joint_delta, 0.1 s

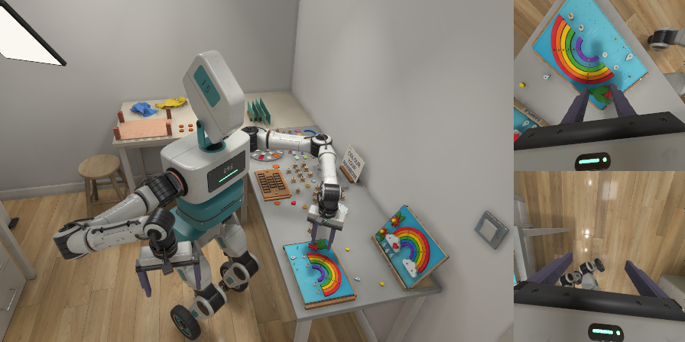R joints 142 83 -113 113 107 -114 72, 330 -420 233, 0 0 -100, -64 -77 0, 128. L joints 95 27 -93 84 -86 89 -16, 517 126 87, 1 0 -100, -96 -29 -1, 52. Torso joints 301. Base. Camera 859 -707 1064, -51 63 -59, 77 64 2

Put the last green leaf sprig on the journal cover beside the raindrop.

L504501500565503497750490 B500500500
